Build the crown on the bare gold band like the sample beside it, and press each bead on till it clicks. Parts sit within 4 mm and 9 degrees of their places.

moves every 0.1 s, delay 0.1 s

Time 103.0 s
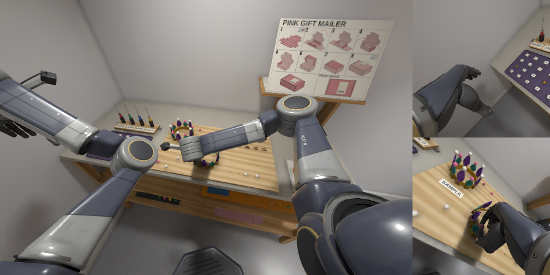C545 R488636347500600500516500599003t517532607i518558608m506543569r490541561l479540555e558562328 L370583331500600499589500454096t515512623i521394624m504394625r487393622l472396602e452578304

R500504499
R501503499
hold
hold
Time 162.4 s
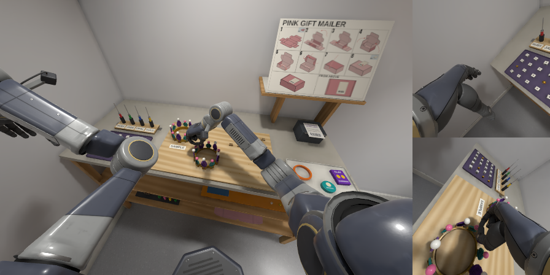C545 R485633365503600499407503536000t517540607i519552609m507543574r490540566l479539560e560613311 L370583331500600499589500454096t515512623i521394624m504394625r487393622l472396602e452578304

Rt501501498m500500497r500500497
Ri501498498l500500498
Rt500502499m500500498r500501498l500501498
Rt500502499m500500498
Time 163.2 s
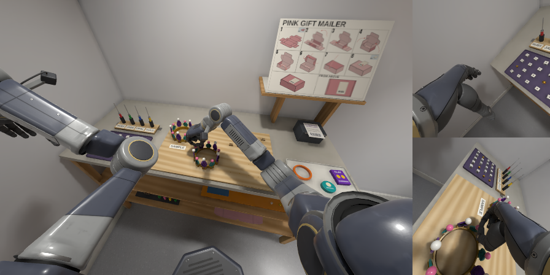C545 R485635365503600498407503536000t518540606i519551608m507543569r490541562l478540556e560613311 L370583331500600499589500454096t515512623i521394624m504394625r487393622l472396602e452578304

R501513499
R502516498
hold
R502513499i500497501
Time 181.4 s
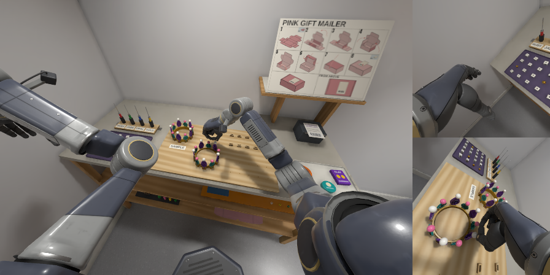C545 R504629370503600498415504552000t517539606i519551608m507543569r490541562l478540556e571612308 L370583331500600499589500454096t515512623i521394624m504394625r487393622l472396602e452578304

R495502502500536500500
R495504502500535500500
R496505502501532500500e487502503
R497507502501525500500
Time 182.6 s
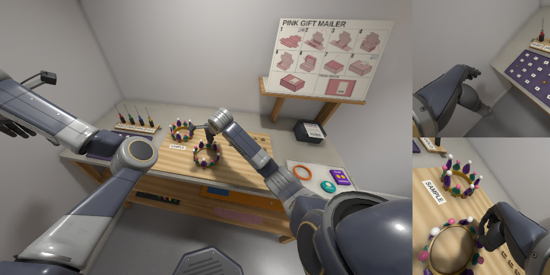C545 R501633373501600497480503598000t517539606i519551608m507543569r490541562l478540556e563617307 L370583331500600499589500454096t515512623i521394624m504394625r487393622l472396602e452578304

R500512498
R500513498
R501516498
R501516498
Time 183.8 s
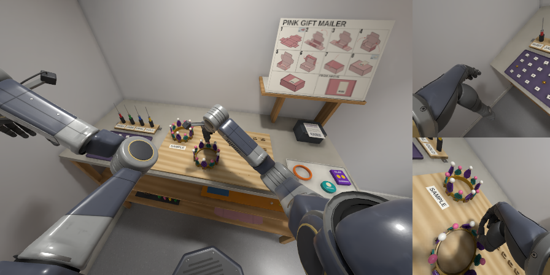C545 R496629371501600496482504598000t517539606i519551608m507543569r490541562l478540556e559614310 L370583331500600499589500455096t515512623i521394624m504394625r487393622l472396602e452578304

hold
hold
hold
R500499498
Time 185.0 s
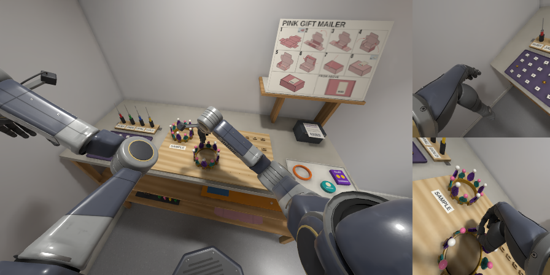C545 R492631372500600497482503598000t517539605i519551606m507543569r490541562l478540556e557615311 L370583331500600500589500454096t515512623i521394624m504394625r487393622l472396602e452578305

hold
R501509499
R501499499
R501493499
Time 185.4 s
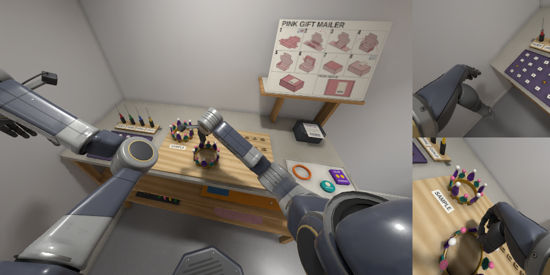C545 R492632372500600498482502598000t517539604i520551605m507543569r490541562l478540556e557615311 L370583331500600500589500454096t515512623i521394624m504394625r487393622l472396602e452579305

R500492499
R500492498
hold
hold
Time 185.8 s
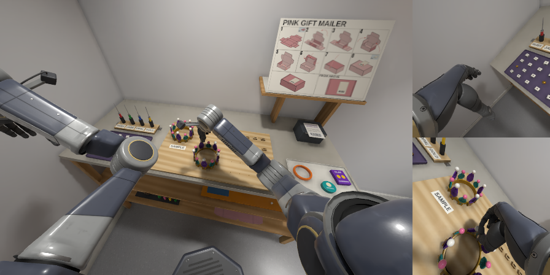C545 R492629371501600497482504598000t517539606i519551607m507543569r490541562l478540556e557614311 L370583331500600499589500455096t515512623i521394624m504394625r487393622l472396602e452578304

hold
hold
hold
R500492499
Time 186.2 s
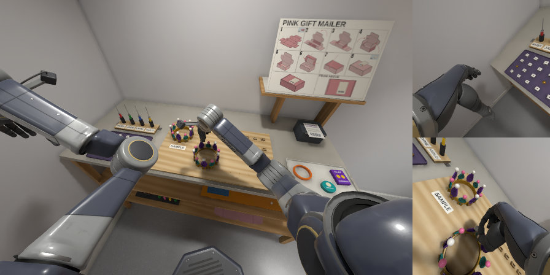C545 R492629371501600497482503598000t517539606i519551608m507543569r490541562l478540556e557614311 L370583331500600499589500454096t515512623i521394624m504394625r487393622l472396602e452578304

R502484498t500495505i499506504m500500501r500500501
R511480494t498482510i497522509m499500502r500500502l501499502
R523480488t496474510i496532510m499499503l501499503e515497499
R539477481501500500500t498475506i497528506m500499503r500500502e525501493
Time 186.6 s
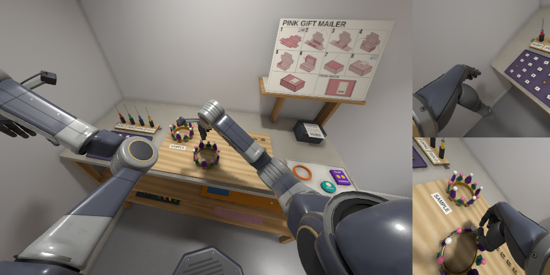C545 R494623370501600497482503598002t517534611i518558612m507543570r490541563l478540556e557612312 L370583331500600499589500454096t515512623i521394624m504394625r487393622l472396602e452578304

R552475475t499484502m500501503r500500502l500500502e531505487
R559475472501500500500m500501502l500500501e533507482
R561477471t499497501r500499501e533506479
R561480471501500500500e532505477
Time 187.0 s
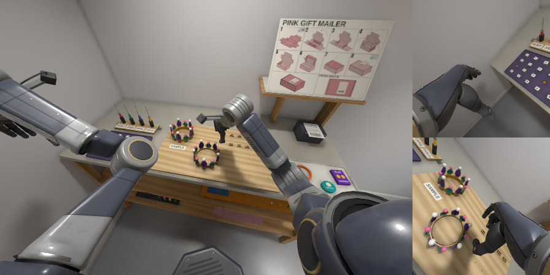C545 R515613361500600499482501598040t514509617i515585618m506543574r490541565l479539559e570614307 L370583331500600499589500454096t515512623i521394624m504394625r487393622l472396602e452578304

R557484472t501500500e539499475
R545492478500499500500e540493475
R531498485t501500500e533492477
R515500492e518495487
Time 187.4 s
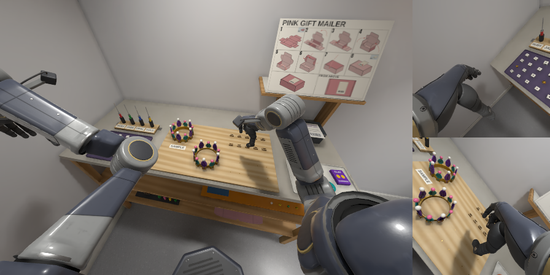C545 R538606350500600501482499598041t515508617i515585618m506543574r490540566l479539559e586614296 L370583331500600499589500454096t515512623i521394624m504394625r487393622l472396602e452578304

R504500497e506497496
hold
hold
hold
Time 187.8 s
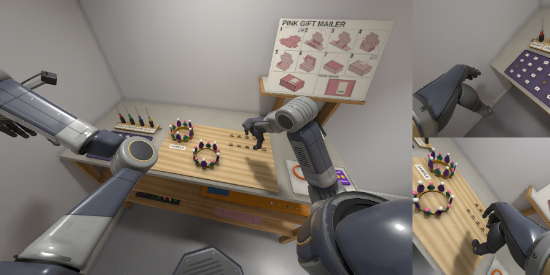C545 R542607348500600500481500598041t515508618i515585618m506543574r490540566l479539559e591613292 L370583331500600499589500454096t515512623i521394624m504394625r487393622l472396602e452578304

hold
hold
hold
hold
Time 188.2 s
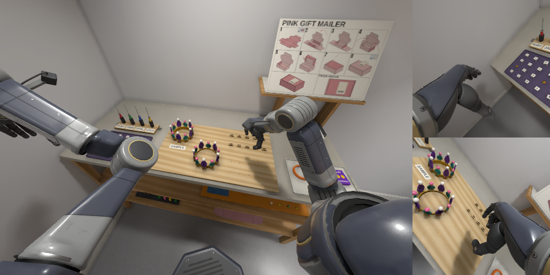C545 R542607348500600500481500598041t515508618i515585618m506543574r490540566l479539559e590613292 L370583331500600499589500454096t515512623i521394624m504394625r487393622l472396602e452578304

hold
hold
hold
hold
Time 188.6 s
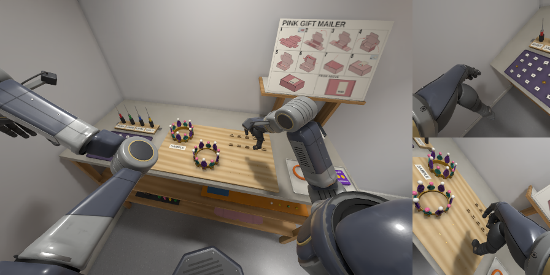C545 R542607348500600500481500598041t515508618i515585618m506543574r490540566l479539559e590613292 L370583331500600499589500454096t515512623i521394624m504394625r487393622l472396602e452578304

hold
hold
hold
hold
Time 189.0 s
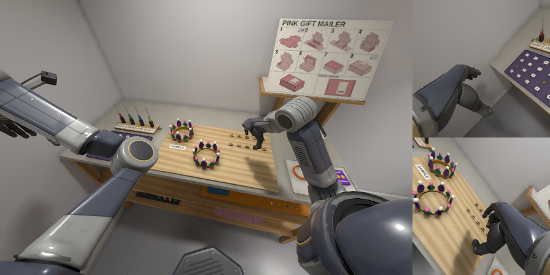C545 R542607348500600500481500598041t515508618i515585618m506543574r490540566l479539559e590613292 L370583331500600499589500454096t515512623i521394624m504394625r487393622l472396602e452578304

done
